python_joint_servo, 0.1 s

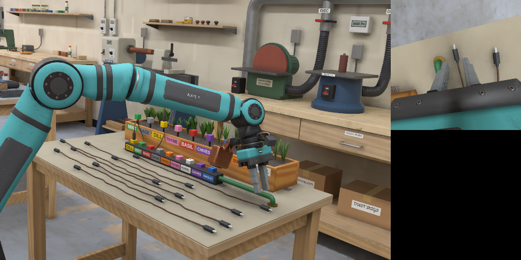R joints 33 25 79 -21 69 -106, 748 -534 64, -7 -35 -93, -98 19 0, 29. Camera -398 -1068 505, 81 55 -22, 57 -82 6
arm.servo_j([0.576, 0.431, 1.374, -0.359, 1.211, -1.850])
arm.gripper.move(0.029)

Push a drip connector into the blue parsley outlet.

arm.servo_j([0.576, 0.432, 1.387, -0.360, 1.196, -1.847])
